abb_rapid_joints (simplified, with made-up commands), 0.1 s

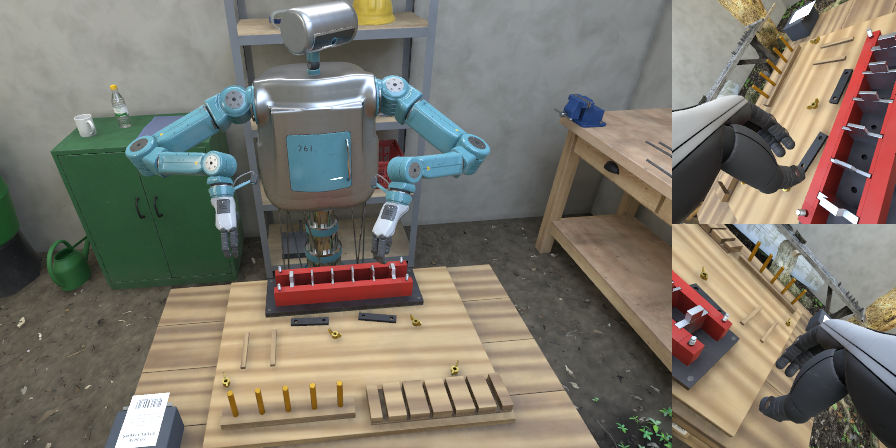R joints 42 66 -49 137 38 -80 63, 402 -258 1025, 0 1 -100, 100 0 0, 40, tips 15 19 124, 21 74 126, 4 74 125. L joints 61 43 -63 112 50 -70 29, 489 135 1026, 2 3 -100, -84 54 0, 23, tips 15 -28 124, 22 -66 125, 5 -66 125. Torso joints 395. Base. Camera 1354 -57 1716, -83 7 -56, 10 99 -3
T_ROB_R: MoveAbsJ [41.5,65.9,-49.4,136.9,37.9,-80.0,63.0], v10, fine, tool0;
T_ROB_R: g_MoveTo 39.9;
T_ROB_R: Set_thumb [15.2,19.2,124.4];
T_ROB_R: Set_index [20.6,74.3,125.5];
T_ROB_R: Set_middle [3.6,74.0,125.1];
T_ROB_L: MoveAbsJ [60.8,42.9,-62.7,112.1,49.7,-70.0,29.4], v10, fine, tool0;
T_ROB_L: g_MoveTo 23.4;
T_ROB_L: Set_thumb [15.3,-27.7,124.5];
T_ROB_L: Set_index [21.5,-65.8,125.3];
T_ROB_L: Set_middle [4.5,-66.5,125.1];
Set_torso [394.6];
Set_base [0.0,0.0,0.0];

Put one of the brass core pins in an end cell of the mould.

T_ROB_R: MoveAbsJ [41.4,66.0,-49.4,136.9,37.8,-79.7,63.1], v300, fine, tool0;
T_ROB_R: g_MoveTo 40.2;
T_ROB_R: Set_thumb [15.4,19.0,124.4];
T_ROB_R: Set_index [20.5,73.5,125.5];
T_ROB_R: Set_middle [3.6,73.5,125.0];
T_ROB_L: MoveAbsJ [60.8,42.8,-62.7,112.0,49.7,-70.1,29.4], v200, fine, tool0;
T_ROB_L: g_MoveTo 23.7;
T_ROB_L: Set_thumb [15.4,-27.6,124.5];
T_ROB_L: Set_index [21.5,-65.5,125.3];
T_ROB_L: Set_middle [4.5,-66.6,125.1];
Set_base [8.7,-33.1,7.2];
